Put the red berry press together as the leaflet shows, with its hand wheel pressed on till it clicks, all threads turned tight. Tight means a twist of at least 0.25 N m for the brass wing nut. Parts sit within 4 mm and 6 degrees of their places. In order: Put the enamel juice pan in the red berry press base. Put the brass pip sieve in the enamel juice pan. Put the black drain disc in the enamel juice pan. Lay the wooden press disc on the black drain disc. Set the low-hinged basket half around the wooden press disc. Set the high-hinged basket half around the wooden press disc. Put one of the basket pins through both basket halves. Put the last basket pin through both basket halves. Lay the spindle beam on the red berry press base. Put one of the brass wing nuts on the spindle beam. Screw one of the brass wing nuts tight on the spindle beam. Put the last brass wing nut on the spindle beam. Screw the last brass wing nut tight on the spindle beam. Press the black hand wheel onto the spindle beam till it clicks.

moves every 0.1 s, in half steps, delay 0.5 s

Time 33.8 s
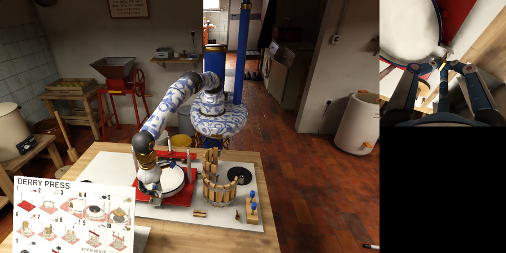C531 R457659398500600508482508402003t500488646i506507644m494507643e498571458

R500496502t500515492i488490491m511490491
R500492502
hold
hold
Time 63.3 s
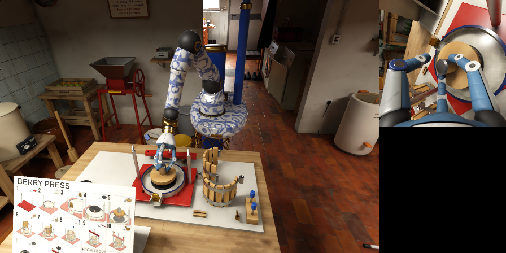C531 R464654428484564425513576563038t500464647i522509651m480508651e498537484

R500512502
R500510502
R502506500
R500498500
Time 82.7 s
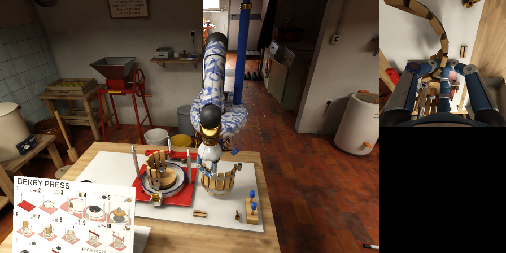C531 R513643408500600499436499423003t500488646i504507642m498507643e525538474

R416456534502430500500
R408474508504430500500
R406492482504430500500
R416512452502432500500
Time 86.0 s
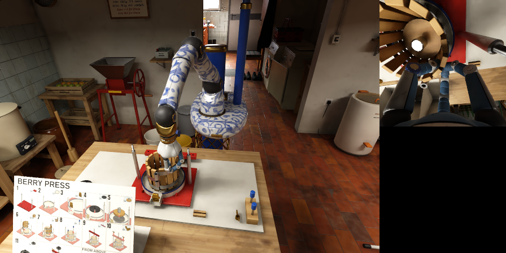C531 R475646415501600506565504424003t500488646i504508642m497508643e500541477

hold
hold
hold
hold
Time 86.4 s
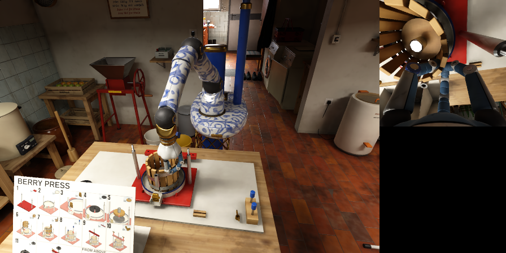C531 R475647416501600506565504424003t500488646i504508642m498507643e500542476

R500500502t500530479i474481475m527480472
Rt500514493i488491491m513490490
Rt500499500i500500501m500500501
Rt500499500i501500500m499500500
Rt500499500i501501500m498501500
Rt500499499i502501499m498501499
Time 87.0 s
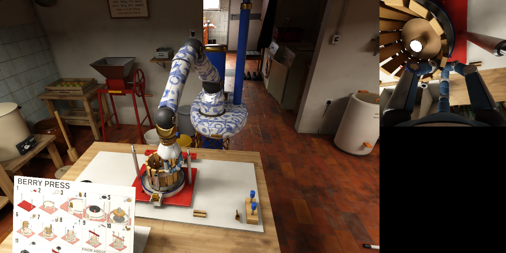C531 R475647415501600506565504424003t500488646i504508642m498508643e500542476

Rt500497499i504502500m496502500
Ri502500499
Ri501500500m497501500
Ri504500502m494500501
Rt500499501i506500503m492500502
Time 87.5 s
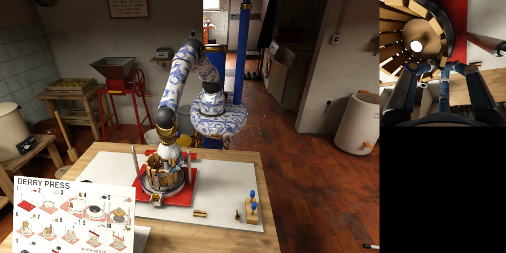C531 R475647416501600506565504424008t500485647i506509643m496509644e500542476

Ri506500503m493499502
Ri505500502
hold
Ri502500501m499500501
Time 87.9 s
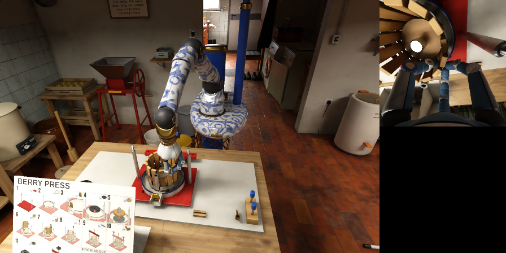C531 R475647416501600506565504424013t500482646i509510643m492510644e500542476

R500498500t500498500i503501501m497501501
R502476500t500496500i504502501m496502501
R504448498m496502500
R532440484498504500500
R568454466498508500500
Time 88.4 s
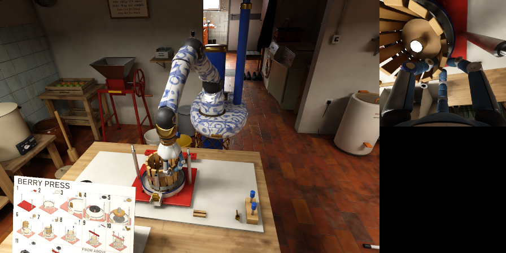C531 R475647416501600506565504424020t500481647i515509646m485509646e500542476

R592474456498512500500
R602490454498514500500
R604500460498514500500
R608506466498514500500
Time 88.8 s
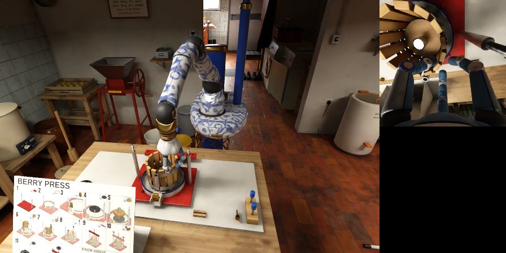C531 R476641415501600506564504423028t500478647i519511647m481511647e501540478

R610510472498514500500
R610512476498514500500
R610514478496514500500
R610514478496514500500
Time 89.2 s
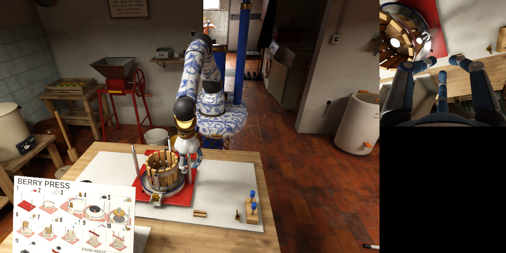C531 R496636406501600504557503418029t500477647i520511647m480512647e509538476

R610514478498514500500
R608516478498514500500
R604522480496512500500
R596530482496510500500
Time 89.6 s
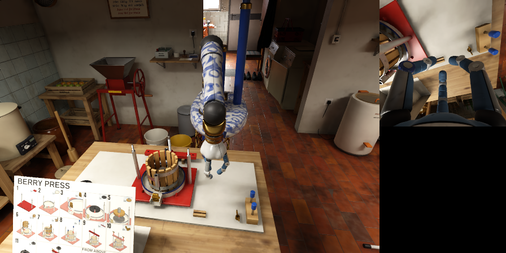C531 R519638400501600503548502413029t500477647i520511647m480512647e520540472

R568540488498508500500
R538546492
R514534498
hold
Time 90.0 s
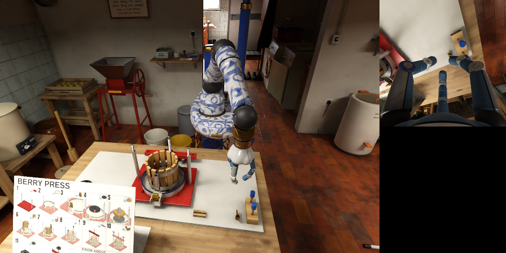C531 R542642395500600501539501408029t500477647i520511647m480512647e531543468

R500500500
hold
R500500500
R498516498
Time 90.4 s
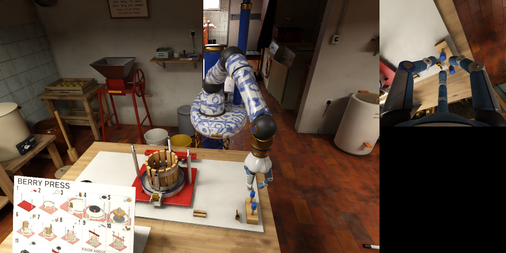C531 R554650393500600500535500406029t500477647i520511647m480512647e539550464

R496534494
R494542494
R498536498
R500522502
R500508500
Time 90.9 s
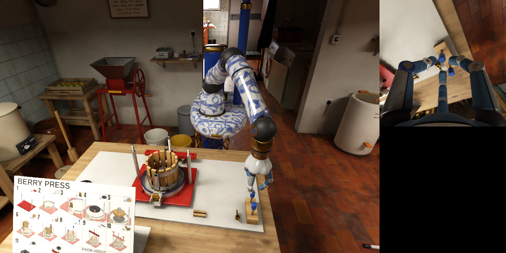C531 R554651393500600500535500406029t500477647i520511647m480512647e539550464

hold
hold
Rt500502500i498499500m501499500
Rt500505500i495497500m504498500
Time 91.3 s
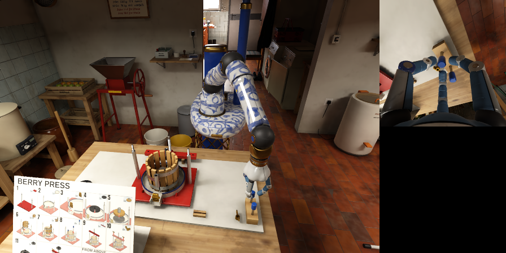C531 R554658392500600500535500406029t500477647i520511647m480512647e539554461

Rt500505500
Rt500505500i495497499m504498500
Rt500505500i494497499m504497500
Rt500505500i495497500m504497500
Rt500505500i496497500m504497500
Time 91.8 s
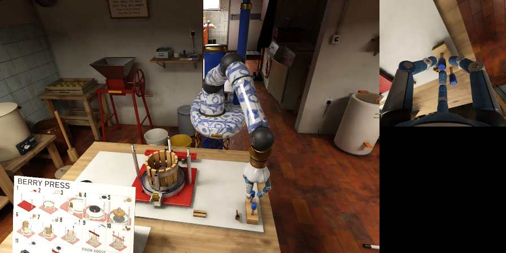C531 R554659392500600500535500406028t500478647i519511647m480511647e539555461

Rt500503498i496498498m504498498
Rt500511494i486492491m514492492
Rt500518489i477487483m523487484
Rt500521488i475485481m526486482
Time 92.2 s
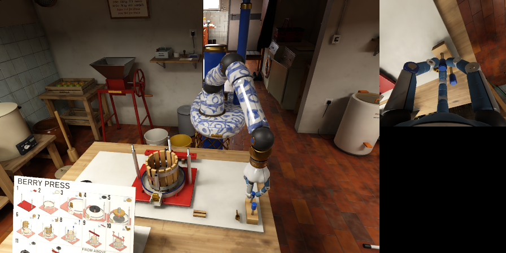C531 R554659392500600500535500406016t500484647i513508647m485509647e539555461

Rm525486482
Rt500519489
hold
hold
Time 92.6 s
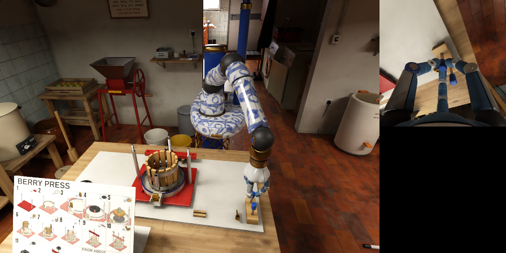C531 R554659392500600500535500406012t500486646i511507646m486508647e539555461

R500470500
R496438502
R478418516500498500500
R458418530500494500500
R438428546500488500500
R424444556500486500500
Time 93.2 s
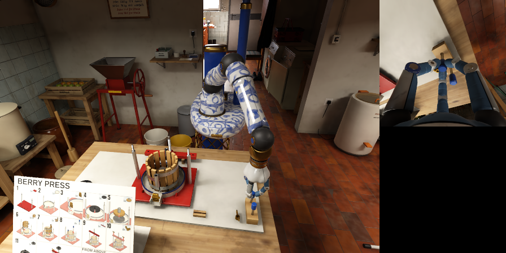C531 R554659392500600500535500406011t500487646i511507646m487507646e539555461

R416456562502486500500
R412460564502484500500
R412462564502482500500
R412462566502482502500
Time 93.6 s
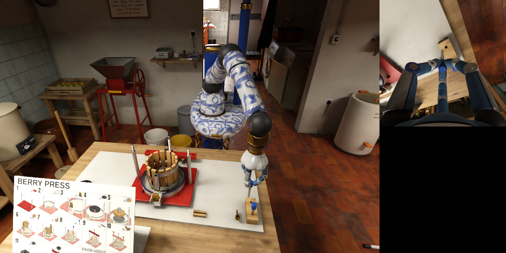C531 R549645395500600499537499407011t500487646i511507646m487507646e536545467

R410464564502482502500
R410466564502482500500
R410468564502482500500
R410468564502482502500
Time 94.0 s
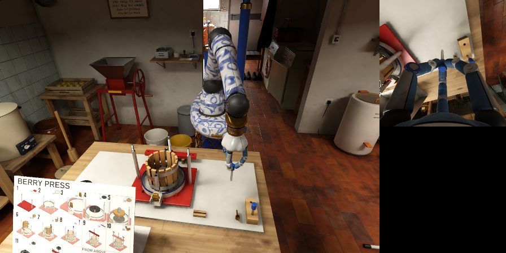C531 R533634407501600499546499411011t500487646i511507646m487507646e527533479

R408470562502484502500
R406474560502484500500
R406478558502484500500
R406482558502484502500
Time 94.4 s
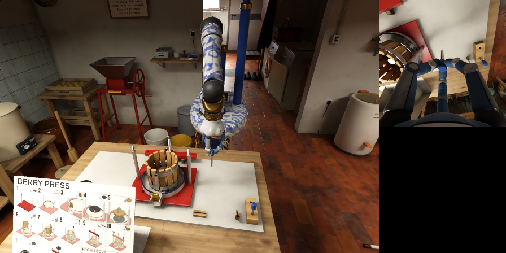C531 R514627421501600499558498418011t500487646i511507646m487507646e521525492

R408490556500486502500
R414500552500486502500
R438518538502490500500m525487483
R462532522502494500500
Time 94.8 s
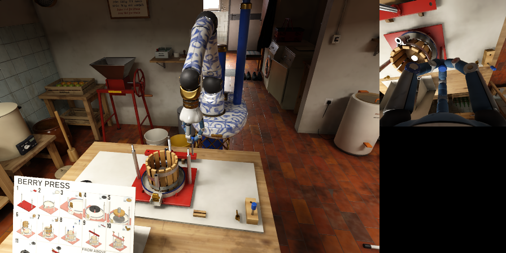C531 R495621434501600499567499426011t500487646i511507646m487507646e517520503

R484526508
hold
hold
hold
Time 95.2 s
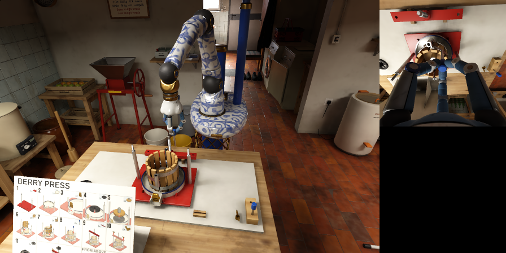C531 R476618446501600499575499434011t500487646i511507646m487507646e513519508

R500500500
hold
R498500502
R494502502498500500500
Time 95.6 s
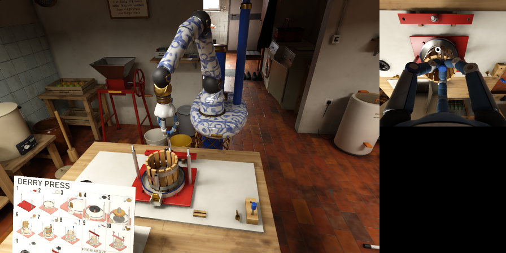C531 R471623449501600500577499436011t500487646i511507646m487507646e510520507

R490502502496500500500
R488504502
R488504504496500498500
R488504504
R490504504
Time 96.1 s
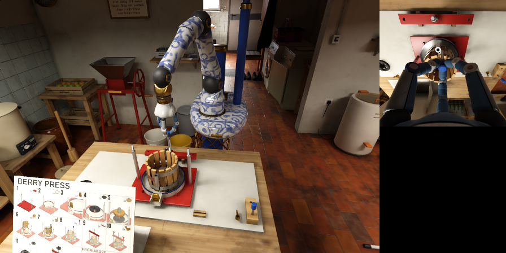C531 R471623449501600500577499436011t500487646i511507646m487507646e510520507

R494506500498500500500
R498510500
R500510500
R500510500
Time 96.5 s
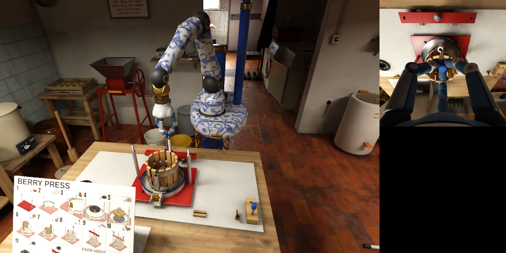C531 R468624450502600497577497436011t500487646i511507646m487507646e509520507

R500512500i477484481m525488482
R500512502
R502512500
R502512500
